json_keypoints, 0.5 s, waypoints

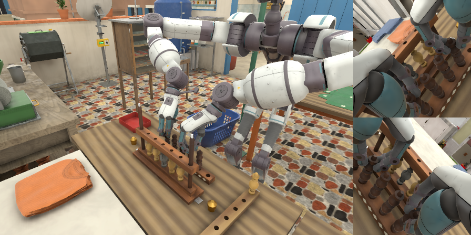R 691 -168 106, 9 -4 -100, 94 35 7, 11, tips 21 43 153, 34 73 155, 8 74 154. L 706 -18 106, 9 3 -100, -85 53 -6, 11, tips 21 -41 153, 34 -70 154, 9 -74 155. Base. Camera 1247 396 623, -65 -59 -49, -67 74 0
{"right": {"points": [680.3, -162.7, 225.4, 676.5, -173.1, 104.9, 705.0, -162.4, 106.9], "thumb": [21.3, 42.6, 153.3], "index": [33.6, 72.7, 154.8], "middle": [8.5, 74.4, 154.2]}, "left": {"points": [696.1, -21.2, 225.3, 693.3, -9.9, 104.9, 719.5, -26.1, 106.7], "thumb": [20.9, -40.6, 153.1], "index": [34.1, -70.2, 153.9], "middle": [8.6, -73.5, 154.7]}, "base": [0.0, 0.0, 0.000]}

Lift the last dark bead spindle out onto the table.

{"right": {"points": [680.0, -162.8, 225.3, 675.5, -173.4, 104.8, 705.5, -162.3, 107.0], "thumb": [21.3, 41.5, 153.3], "index": [33.7, 73.7, 154.8], "middle": [8.5, 75.4, 154.1]}, "left": {"points": [696.2, -21.1, 225.4, 692.7, -9.3, 104.9, 720.3, -26.4, 106.8], "thumb": [21.0, -39.6, 153.1], "index": [34.0, -71.4, 153.9], "middle": [8.6, -74.6, 154.7]}}
